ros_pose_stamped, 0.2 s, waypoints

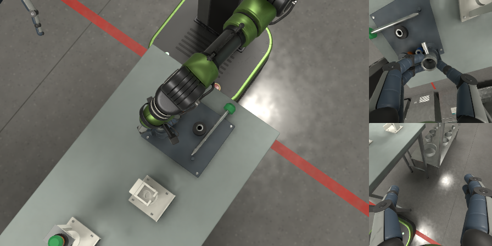R 547 -338 141, 70 36 -61, 47 -88 2, 126, tips 0 -75 146, 12 74 147, -12 74 147. L 528 160 148, -1 0 -100, 90 -44 0, 22, tips 0 19 144, 12 -20 146, -12 -20 146. Base. Camera 690 358 1309, -17 -12 -98, -59 81 0
right_pose: {position: {x: 0.5468, y: -0.3384, z: 0.1405}, orientation: {x: -0.870, y: -0.223, z: -0.429, w: 0.099}}
right_gripper: {position: 0.1261}
right_thumb: {thumb_x: 0.0000, thumb_y: -0.0749, thumb_z: 0.1456}
right_index: {index_x: 0.0115, index_y: 0.0737, index_z: 0.1467}
right_middle: {middle_x: -0.0115, middle_y: 0.0737, middle_z: 0.1467}
left_pose: {position: {x: 0.5281, y: 0.1601, z: 0.1476}, orientation: {x: -0.849, y: -0.528, z: 0.003, w: 0.000}}
left_gripper: {position: 0.0222}
left_thumb: {thumb_x: 0.0000, thumb_y: 0.0193, thumb_z: 0.1445}
left_index: {index_x: 0.0115, index_y: -0.0203, index_z: 0.1464}
left_middle: {middle_x: -0.0115, middle_y: -0.0197, middle_z: 0.1463}
base: {forward: 0.0000, left: 0.0000, turn_left: 0.000}

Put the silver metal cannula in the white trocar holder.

right_pose: {position: {x: 0.5472, y: -0.3377, z: 0.1408}, orientation: {x: -0.870, y: -0.223, z: -0.429, w: 0.099}}
left_pose: {position: {x: 0.5286, y: 0.1601, z: 0.1767}, orientation: {x: -0.851, y: -0.525, z: 0.000, w: 0.001}}
left_gripper: {position: 0.0077}
left_thumb: {thumb_x: 0.0000, thumb_y: 0.0005, thumb_z: 0.1367}
left_index: {index_x: 0.0115, index_y: -0.0044, index_z: 0.1412}
left_middle: {middle_x: -0.0115, middle_y: -0.0040, middle_z: 0.1411}
base: {forward: -0.0005, left: 0.0006, turn_left: 0.000}
